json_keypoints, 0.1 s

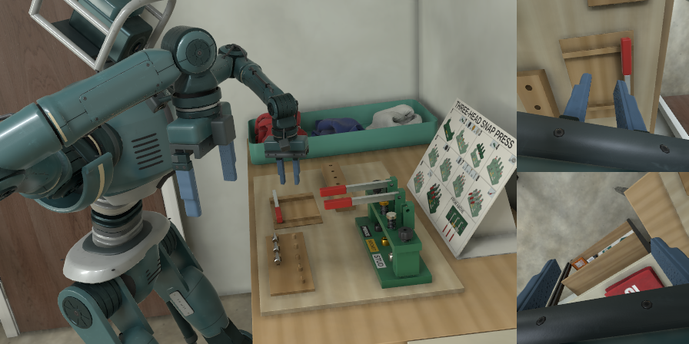R 384 -260 410, 0 0 -100, 0 100 0, 110. L 262 353 140, 0 0 -100, -99 -10 0, 29. Base. Camera 763 -889 735, -40 83 -39, 92 38 -12
{"right": {"points": [383.8, -260.4, 529.8, 383.5, -325.2, 409.7, 383.6, -195.2, 409.9]}, "left": {"points": [261.9, 353.1, 259.7, 237.4, 350.6, 139.8, 285.7, 355.4, 139.6]}, "base": [0.0, 0.0, 0.000]}

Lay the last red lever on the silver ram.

{"right": {"points": [383.5, -260.3, 529.9, 383.4, -325.2, 409.8, 383.4, -195.2, 409.9]}, "left": {"points": [220.3, 376.2, 236.4, 197.0, 368.4, 116.4, 243.1, 383.8, 116.3]}}
